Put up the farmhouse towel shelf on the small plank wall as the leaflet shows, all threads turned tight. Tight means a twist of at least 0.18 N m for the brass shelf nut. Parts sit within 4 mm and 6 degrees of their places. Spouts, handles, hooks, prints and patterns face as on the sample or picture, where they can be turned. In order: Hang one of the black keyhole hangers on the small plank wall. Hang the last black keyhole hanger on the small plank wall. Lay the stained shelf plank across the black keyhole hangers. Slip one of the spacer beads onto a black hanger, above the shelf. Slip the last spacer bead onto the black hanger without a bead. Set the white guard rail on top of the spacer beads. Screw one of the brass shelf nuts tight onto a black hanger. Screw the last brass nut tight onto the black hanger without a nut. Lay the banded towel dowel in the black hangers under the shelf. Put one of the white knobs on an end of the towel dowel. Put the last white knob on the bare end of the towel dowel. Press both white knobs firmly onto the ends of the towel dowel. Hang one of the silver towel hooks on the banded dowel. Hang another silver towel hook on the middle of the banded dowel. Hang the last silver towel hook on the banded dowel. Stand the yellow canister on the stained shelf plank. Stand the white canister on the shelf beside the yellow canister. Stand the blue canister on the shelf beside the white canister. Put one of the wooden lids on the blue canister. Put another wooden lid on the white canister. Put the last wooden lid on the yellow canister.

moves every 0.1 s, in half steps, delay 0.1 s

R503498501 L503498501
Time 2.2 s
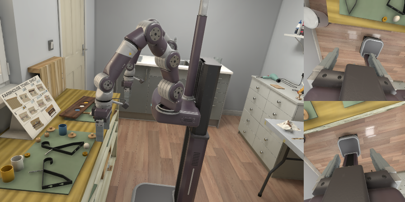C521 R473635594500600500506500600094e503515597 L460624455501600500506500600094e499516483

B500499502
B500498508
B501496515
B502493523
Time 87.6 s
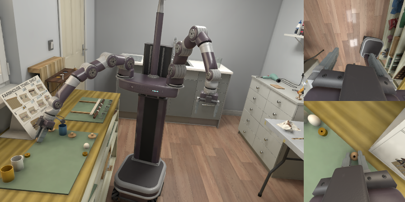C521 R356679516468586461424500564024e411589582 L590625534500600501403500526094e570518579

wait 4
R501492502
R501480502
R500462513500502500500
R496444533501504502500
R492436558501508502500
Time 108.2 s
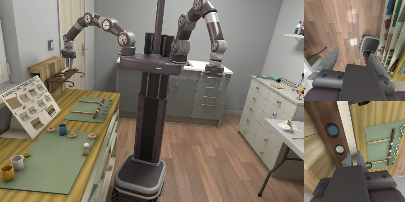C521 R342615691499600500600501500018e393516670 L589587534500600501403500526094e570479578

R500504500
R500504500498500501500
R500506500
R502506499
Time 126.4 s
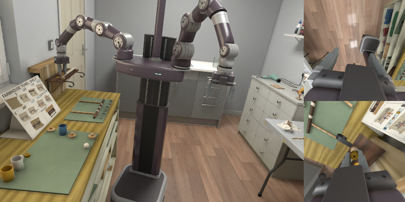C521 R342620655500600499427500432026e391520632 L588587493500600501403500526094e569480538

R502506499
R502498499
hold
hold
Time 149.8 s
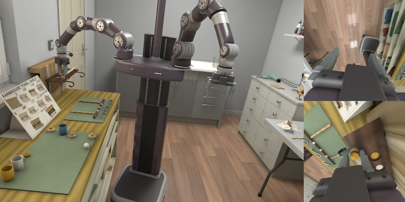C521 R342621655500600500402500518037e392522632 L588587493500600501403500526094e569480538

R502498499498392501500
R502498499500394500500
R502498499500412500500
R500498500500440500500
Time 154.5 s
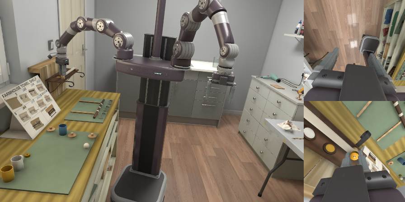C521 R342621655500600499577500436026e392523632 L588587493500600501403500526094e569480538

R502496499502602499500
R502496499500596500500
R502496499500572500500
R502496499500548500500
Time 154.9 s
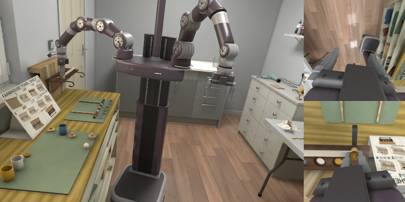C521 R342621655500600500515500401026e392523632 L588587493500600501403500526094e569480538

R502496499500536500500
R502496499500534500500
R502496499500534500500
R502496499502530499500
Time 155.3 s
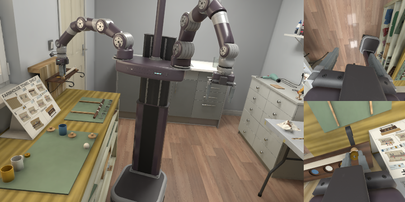C521 R342621655500600499486499401026e392523632 L588587493500600501403500526094e569480538

R502496499502518499500
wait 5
R502494499
hold
hold
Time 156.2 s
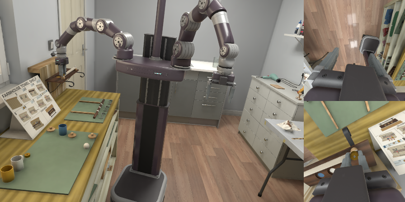C521 R342621655501600500475500403026e392523632 L588587493500600501403500526094e569480538

R504496499501500502511
hold
hold
hold
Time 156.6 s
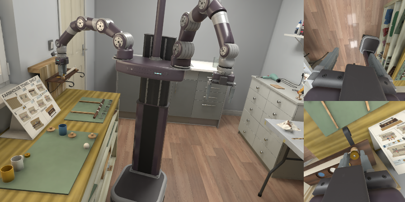C521 R342621655500600500475500403037e392522632 L588587493500600501403500526094e569480538

hold
R500498500500474500500
R502498499500432500500
R502498499500406500500
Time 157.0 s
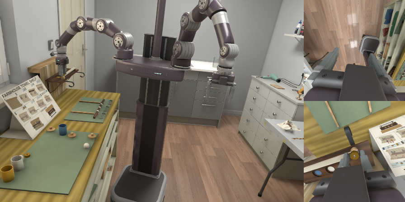C521 R342621655500600500490500401037e392522632 L588587493500600501403500526094e569480538

R502498499500400500500
R502498499498400501500
R504498499498400501500
R502498499500400500500
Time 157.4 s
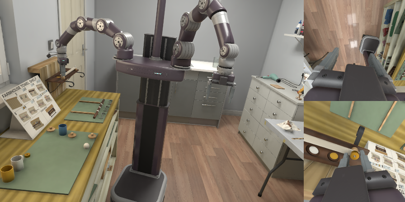C521 R342621655500600500561500421037e392523632 L588587493500600501403500526094e569480538

R502498499500400500500
R502498499500400500500
R502498499500402500500
R502498499500418500500
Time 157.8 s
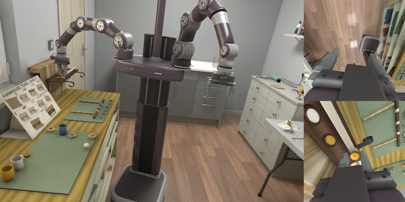C521 R342621655500600500599500484037e392523632 L588587493500600501403500526094e569480538

R502498499500442500500
R502500499500468500500
hold
R502498499500498500500
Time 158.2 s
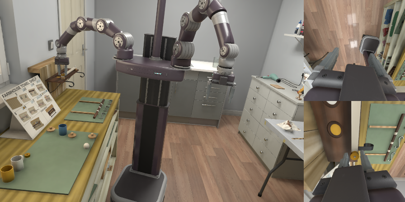C521 R342621655500600500598500522037e392523632 L588587493500600501403500526094e569480538

hold
R502496499500500500483
hold
R502498499
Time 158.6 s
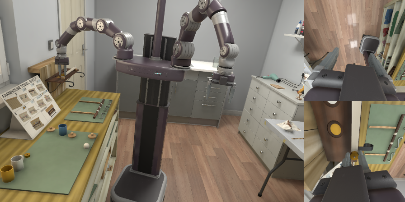C521 R342621655500600500597500522026e392523632 L588587493500600501403500526094e569480538

hold
R502498499500502500493
R502498499500530500504
R502498499500572500500
R502498499500598500500
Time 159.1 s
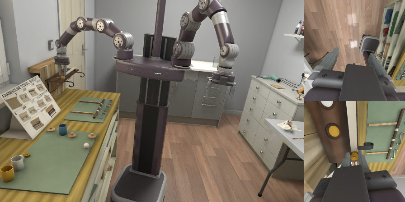C521 R342621655500600500600500506026e392523632 L588587493500600501403500526094e569480538

R502498499500606500500
R502498499502608499500
R500498500502608499500
R500498500500608500500
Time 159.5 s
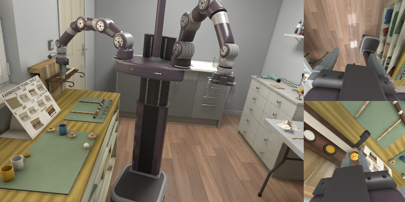C521 R342621655500600500573500432026e392523632 L588587493500600501403500526094e569480538

R500498500500608500500
R502498499502608499500
R502498499502608499500
R500496500500580500500
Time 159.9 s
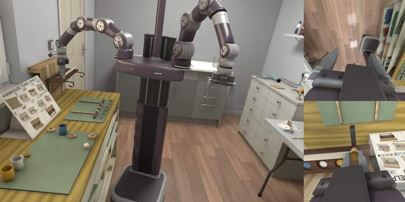C521 R342621655500600500500500400026e392523632 L588587493500600501403500526094e569480538

R500496500500536500500
hold
hold
R503498501502498499511
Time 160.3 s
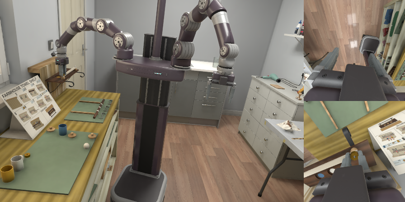C521 R342621655500600499474499403026e392523632 L588587493500600501403500526094e569480538

hold
hold
hold
R501498497500490500500
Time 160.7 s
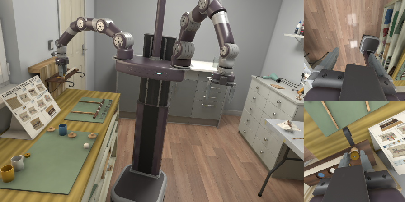C521 R342621655500600500475500403037e392523632 L588587493500600501403500526094e569480538

R501498497500450500500
R502498499501412502500
R503498501498396501500
R504498499498392501500
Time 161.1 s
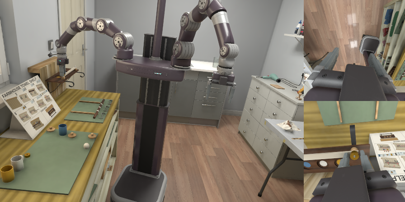C521 R342621655500600500521500402037e392523631 L588587493500600501403500526094e569480538

R502498499500392500500
R502498499500392500500
R502498499500392500500
R502498499500394500500
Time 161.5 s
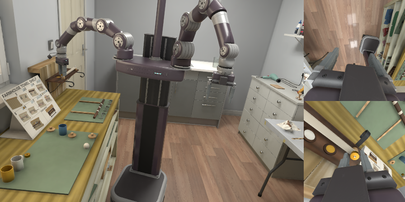C521 R342621655500600500586500449037e392523632 L588587493500600501403500526094e569480538

R502498499500392500500
R502498499498392501500
R504498499498392501500
R504498499500392500500
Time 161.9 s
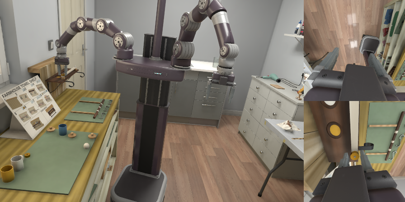C521 R342621655500600500596500528037e392523632 L588587493500600501403500526094e569480538

R502496499500392500500
R502496499500392500500
R502498499500394500500
R502498499500392500500
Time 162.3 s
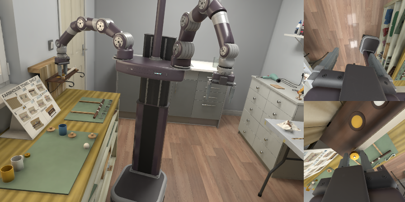C521 R342621655500600500545500589037e393523632 L588587493500600501403500526094e569480538

R502498499500392500500
R502498499500394500500
R502498499500392500500
R502498499500392500500
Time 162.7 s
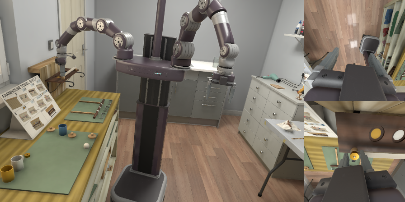C521 R342621655500600500465500594037e392523632 L588587493500600501403500526094e569480538

R502498499500392500500
R502498499500392500500
R502498499500392500500
R502498499500392500500
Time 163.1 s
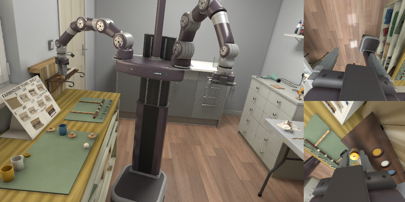C521 R342621655500600500408500538037e392523632 L588587493500600501403500526094e569480538

R502498499498392501500
R502498499498392501500
R502498499501392502500
R502498499501398502500
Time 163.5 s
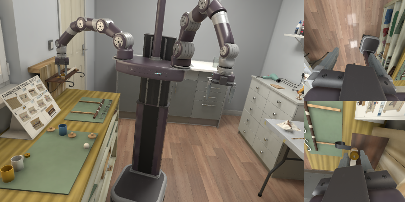C521 R342621655500600500409500458037e392523632 L588587493500600501403500526094e569480538

R502500499500426500500
R502500499500456500500
R502500499500480500500
R502498499500494500500
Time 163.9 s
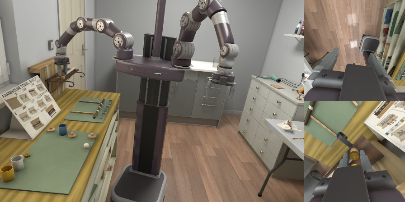C521 R342621655500600500439500420037e392523632 L588587493500600501403500526094e569480538

hold
hold
R502498499500500500483
hold
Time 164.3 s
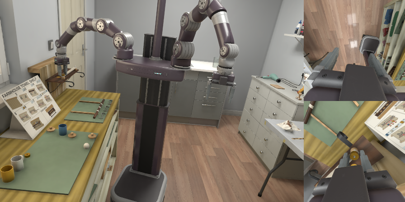C521 R342621655500600500440500420037e392523632 L588587493500600501403500526094e569480538

hold
hold
R502498499500510500500
R502498499500548500493
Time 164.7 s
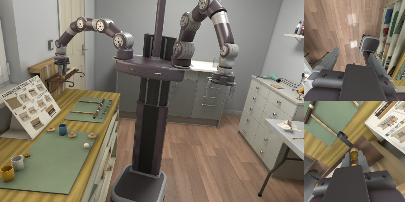C521 R342621655500600500440500420026e392523632 L588587493500600501403500526094e569480538

R502498499500586500504
R502498499500602500500
R500498500502602499500
R500498500502602499500
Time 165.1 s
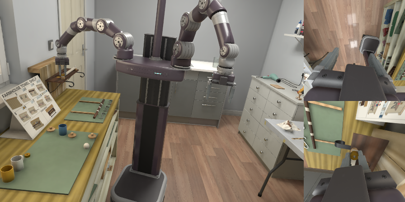C521 R342621655500600499404500472026e392523632 L588587493500600501403500526094e569480538

R502498499502602499500
R502498499500604500500
R500498500500604500500
R500498500500604500500
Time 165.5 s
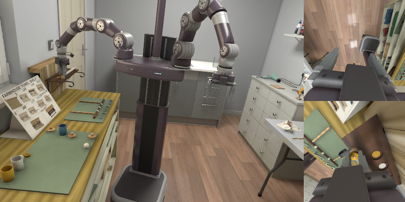C521 R342621655500600500412500547026e393523632 L588587493500600501403500526094e569480538

R500498500500596500500
R502498499500482500500
hold
R500498500
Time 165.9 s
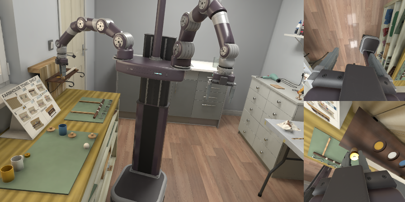C521 R342621655500600500425500566026e392523632 L588587493500600501403500526094e569480538

hold
hold
R500498500500498500490
hold
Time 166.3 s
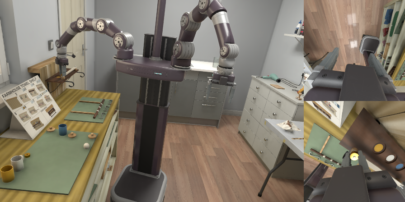C521 R342622655500600500424500565026e392523632 L588587493500600501403500526094e569480538

R500498500500502500500
R500498500500514500500
R500498500500526500500
R501498502500522500500
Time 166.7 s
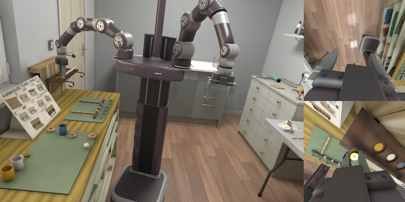C521 R342621655500600500428500569025e392523632 L588587493500600501403500526094e569480538

hold
hold
R501498502500504500515
hold
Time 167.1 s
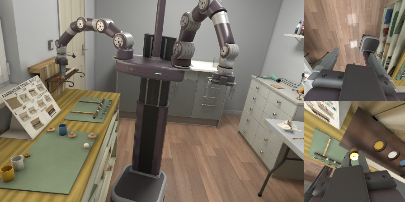C521 R342621655500600500432500573027e392524632 L588587493500600501403500526094e569480538

R503500501500504500500
hold
hold
hold
R503496497
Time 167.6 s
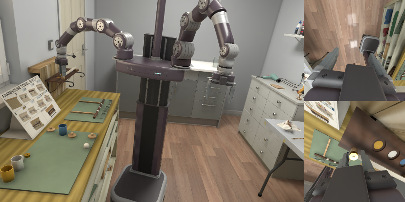C521 R342622656500600500433500575040e392524632 L588587493500600501403500526094e569480538

R501484497500498500500
R502472493500496500500
R507468470500496500500
R511472444500496500500
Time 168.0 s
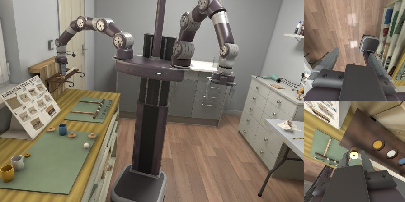C521 R342619655500600500432500574040e393521631 L588587493500600501403500526094e569480538

R515486413500496500500
R517500387500494500500
R519506378500492500500
R519510378500490500500
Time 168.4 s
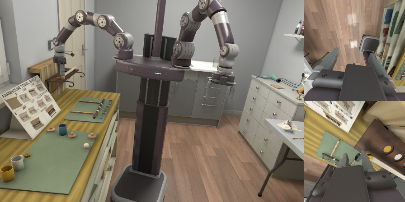C521 R345616637500600500430499571040e393512621 L588587493500600501403500526094e569480538

R518516382498490501500
R519522384498490501500
R517530387498490501500
R518538389497490499500
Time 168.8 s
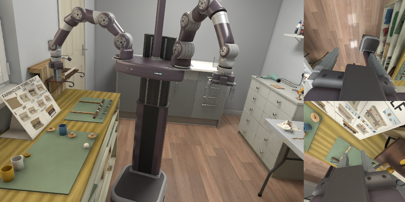C521 R349620611499600501425499566040e393509606 L588587493500600501403500526094e569480538

R517546393497490499500
R516552396498490501500
R515560398498490501500
R513566401498492501500
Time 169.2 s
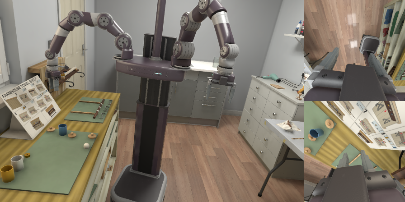C521 R352630587500600500420500560040e391515591 L588587493500600501403500526094e569480538

R514572403498492501500
R514574403499492503500
R515574405499494503500
R515574406498494501500
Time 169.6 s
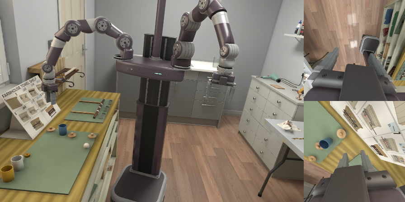C521 R355645565500600501417499555040e390529577 L588587493500600501403500526094e569480538

R514566415498494501500
R510556427
R506540449
R504524469498498501500
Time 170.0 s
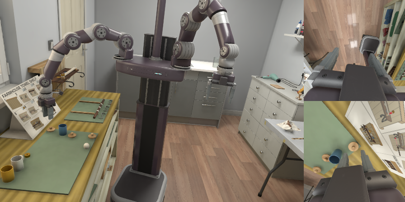C521 R358660546500600501415499552040e393545564 L588587493500600501403500526094e569480538

R502510487
hold
hold
hold
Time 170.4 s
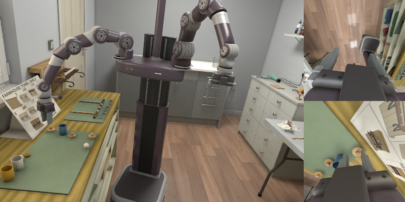C521 R359663542500600500414500552040e394550562 L588587493500600501403500526094e569480538

hold
hold
R501500502
hold
hold
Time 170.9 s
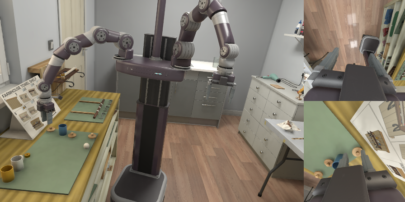C521 R359664542500600500414500552040e394550562 L588587493500600501403500526094e569480538

hold
B503501500
B511503500
B523506500
B534508500
